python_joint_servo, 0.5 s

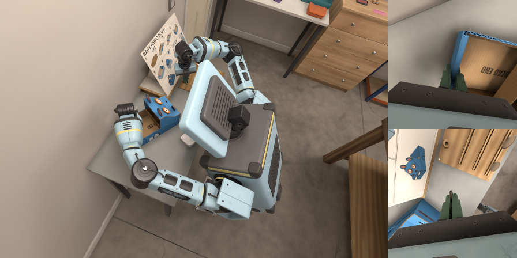R joints 149 54 -96 103 -69 109 -74, 466 -307 1027, -11 -7 -99, -82 -56 13, 3. L joints 133 12 -99 66 -78 88 23, 612 66 906, 0 0 -100, -50 -86 0, 9. Torso joints 330. Base. Camera 227 457 1881, 8 -49 -87, -93 -36 12
right.servo_j([2.605, 0.939, -1.670, 1.794, -1.198, 1.905, -1.284])
right.gripper.move(0.003)
left.servo_j([2.319, 0.212, -1.729, 1.156, -1.359, 1.541, 0.399])
left.gripper.move(0.009)
torso.move(0.330)
base.move(0.000, 0.000, 0.000)

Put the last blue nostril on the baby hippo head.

right.servo_j([2.597, 0.467, -1.708, 1.480, -1.164, 1.886, -1.557])
right.gripper.move(0.000)
left.servo_j([2.320, 0.213, -1.727, 1.156, -1.357, 1.541, 0.399])
left.gripper.move(0.000)
